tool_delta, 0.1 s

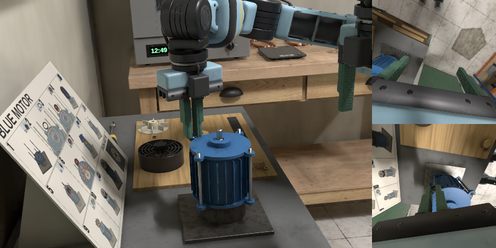R -6 314 769, 0 100 0, 89 0 45, 9. L 248 228 579, 0 100 0, 29 0 -96, 110. Base. Camera 479, -2 36 93, 100 6 0

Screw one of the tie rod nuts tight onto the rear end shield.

R500500500500500558497 L500500500
